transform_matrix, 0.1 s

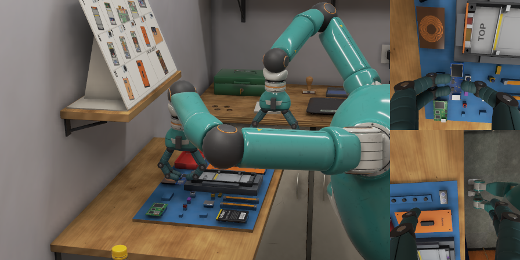R 324 -146 986, 0 2 -100, -100 0 0, 126, tips 0 -75 146, 12 74 147, -12 74 147. L 529 143 954, 3 0 -100, -100 0 -3, 15, tips 0 18 130, 12 -14 131, -12 -14 131. Base. Camera 89 1681 1602, 24 -92 -30, -97 -25 -2
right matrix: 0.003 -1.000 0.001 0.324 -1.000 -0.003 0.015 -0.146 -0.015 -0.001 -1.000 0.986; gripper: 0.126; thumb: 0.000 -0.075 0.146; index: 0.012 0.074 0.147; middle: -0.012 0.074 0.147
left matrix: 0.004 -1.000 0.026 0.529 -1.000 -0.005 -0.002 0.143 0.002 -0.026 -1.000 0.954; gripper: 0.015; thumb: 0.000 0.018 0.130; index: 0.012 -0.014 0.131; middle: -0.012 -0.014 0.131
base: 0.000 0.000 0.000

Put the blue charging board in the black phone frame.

right matrix: 0.003 -1.000 0.000 0.324 -1.000 -0.003 0.014 -0.146 -0.014 0.000 -1.000 0.986
left matrix: 0.005 -1.000 -0.005 0.480 -1.000 -0.005 -0.002 0.114 0.002 0.005 -1.000 0.964; gripper: 0.000; thumb: 0.000 0.015 0.128; index: 0.012 -0.012 0.130; middle: -0.012 -0.011 0.130
